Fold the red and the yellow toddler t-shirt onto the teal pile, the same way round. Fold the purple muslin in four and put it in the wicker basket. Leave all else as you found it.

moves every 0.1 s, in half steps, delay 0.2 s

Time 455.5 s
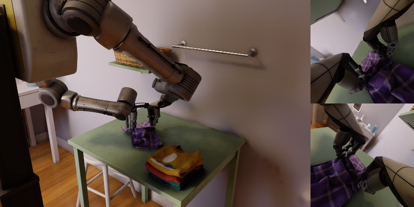C521 R497649560497600503429496570000t518546634i525557636m506555635r489557631e520565463 L470649552500600505506505400000t517461634i526448635m508449635r489449631e383597528

R494498497i498511498r500510499 Lt504470487
R494498497t500498499i499505499 Lt504470487
R494498497 Lt504470487
R494498497 Lt504470487
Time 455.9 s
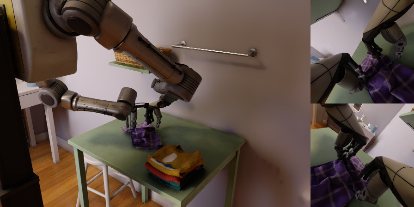C521 R496649560497600503429496570043t514520634i525578636m506581636r489579631e520565462 L470649552500600505506505400000t517461634i526448635m508449635r489449631e383597528

R494498497 Lt504470487
R493500495 Lt504470487
R493504495 L498500500t504470487
R494506497 L498502500t504470487
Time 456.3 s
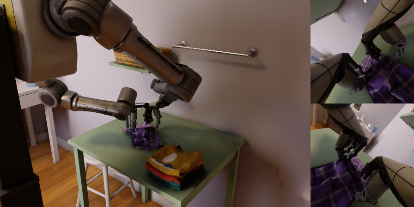C521 R495649559497600503429496570045t514520634i525581635m506581636r489582631e521565462 L470649552500600505506505400000t517461634i526448635m508449635r489449631e383597528

R496510498 L498504500t504470487
R498514498 Lt504470487
R498516498 L498502498t504470487
R498518498 L498502498t504470487
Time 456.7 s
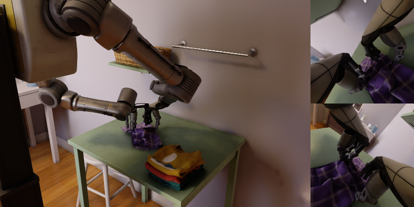C521 R494651559497600503429496570045t514520634i525581635m506581636r489582631e520566462 L470650552500600505506505400000t517461634i526448635m508449635r489449631e383597528

R498520498 L498504498t504470487
R496518498 L498504500t504470487
R498518498 L498504500t504470487
R498516500 Lt504470487
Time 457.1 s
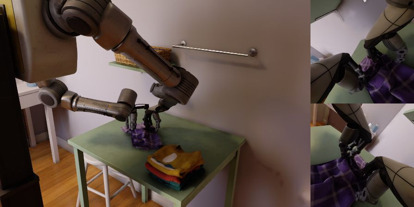C521 R494655559497600503429496570045t514520634i525581635m506581636r489582631e518568463 L470651552500600505506505400000t517461634i526448635m508449635r489449631e383597528

R498514500 L498502498t504470487
R498510500 L498502498t504470487
R498506498 Lt504470487
L498500500t504470487
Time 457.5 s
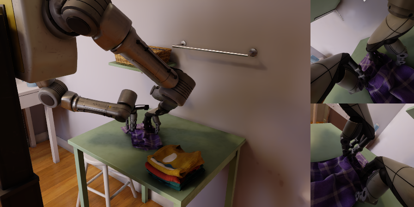C521 R494659559497600503429496570045t514520634i525581635m506581636r489582631e515569464 L470652552500600505506505400000t517461634i526448635m508449635r489449631e383597528

Lt504470487
Lt504470487
Lt504470487
R498502498 L498498498t504470487
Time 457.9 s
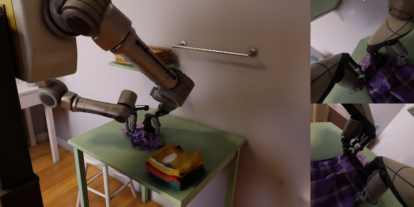C521 R494660559497600503429496570045t514520634i525581635m506581636r489582631e515570464 L470652552500600505506505400000t517461634i526448635m508449635r489449631e383597528

R498506498 Lt504470487
R498508500 Lt504470487
R498504500 Lt504470487
Lt504470487
R498502498 Lt504470487
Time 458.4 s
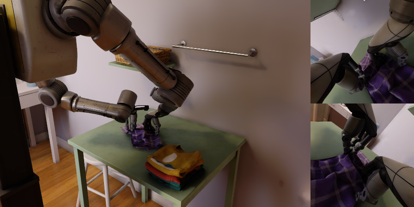C521 R494661559497600503429496570045t514520634i525581635m506581636r489582631e514570465 L470652552500600505506505400000t517461634i526448635m508449635r489449631e383597528

Lt504470487
Lt504470487
Rt500502500i500498500m500497499r500498500 Lt504470487
Rt501505500i500495500m500494499r500495500 Lt504470487
Lt504470487
Ri500495500m501495500r500496500 Lt504470487
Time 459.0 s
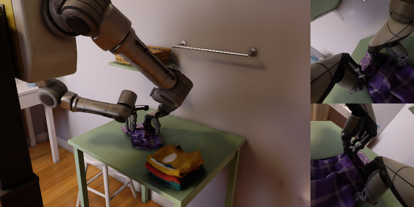C521 R494661559498600503429497570043t514521634i525580635m506580635r489581631e514570465 L470652552500600505506505400000t517461634i526448635m508449635r489449631e383597528

Ri500495500m501496500r500496500 Lt504470487
Rt500503500i500495500m500496500r500496500 Lt504470487
Ri500495500m500496500r500496500 Lt504470487
Rt501504500i500495500m500496500r500496500 Lt504470487
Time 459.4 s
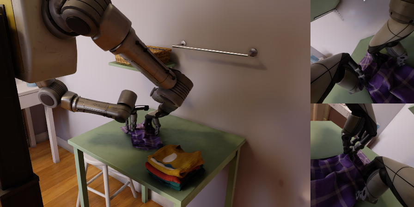C521 R494661559498600503429497570034t514524634i525574635m507574635r489576631e514570465 L470652552500600505506505400000t517461634i526448635m508449635r489449631e383597528

Ri500495500m500496500r500496500 Lt504470487
Rt501504500i500495500m500496500r500496500 Lt504470487
Rt501504500i500494500m500496500r500496500 Lt504470487
Rt501504500i500494499m500496500r500496500 Lt504470487
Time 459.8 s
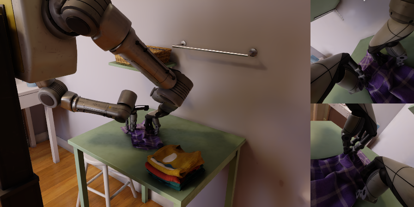C521 R494661559498600503429497570026t515526634i525568636m507568635r489570631e514570465 L470652552500600505506505400000t517461634i526448635m508449635r489449631e383597528

Rt501504500i500494499m500495500r500496500 Lt504470487
Rt501504500i500494500m500495500r500496500 Lt504470487
Rt501505500m500495500r500496500 Lt504470487
Rt501505500i500495500m500495500r500496500 Lt504470487
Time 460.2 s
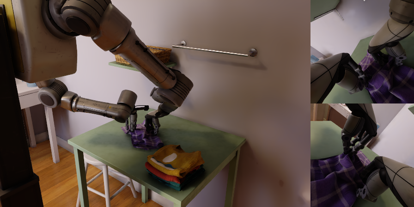C521 R494661559498600503429496570017t515529634i525561635m507562635r489565631e514570465 L470652552500600505506505400000t517461634i526448635m508449635r489449631e383597528

Rt501505500i499493499m500495500r500496500 Lt504470487
Rt501505500m500495500r500496500 Lt504470487
Rt501505500i500494499m500495500r500495500 Lt504470487
Rt501506500i500496499m500495500r500495500 Lt504470487
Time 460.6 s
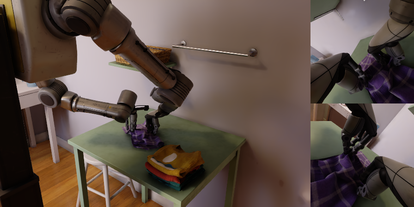C521 R494661559498600503429496570007t516533634i525556636m507557635r489560631e514570465 L470652552500600505506505400000t517461634i526448635m508449635r489449631e383597528

R498502498t501506500r500495500 Lt504470487
Rt500503499i499499499m500498499r500495500 Lt504470487
Rt502516495i497492496m499494497 Lt504470487
Rt503526491i496486494m499491496 Lt504470487
